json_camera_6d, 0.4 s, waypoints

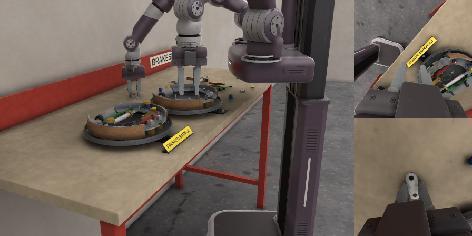R -187 -105 1577, 2 95 32, 98 -9 20, 25. L 34 -80 1021, 1 95 33, -100 3 -6, 32. Base. Camera 1269, -2 -95 -32
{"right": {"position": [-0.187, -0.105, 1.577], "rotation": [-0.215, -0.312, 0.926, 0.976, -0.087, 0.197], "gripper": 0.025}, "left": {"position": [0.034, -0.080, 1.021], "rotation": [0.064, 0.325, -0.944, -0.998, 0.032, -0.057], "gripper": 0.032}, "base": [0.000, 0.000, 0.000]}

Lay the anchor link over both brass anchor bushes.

{"right": {"position": [-0.187, -0.114, 1.573], "rotation": [-0.214, -0.311, 0.926, 0.977, -0.087, 0.196], "gripper": 0.000}, "left": {"position": [0.034, -0.080, 1.021], "rotation": [0.064, 0.323, -0.944, -0.998, 0.031, -0.057], "gripper": 0.032}, "base": [0.000, 0.000, 0.000]}
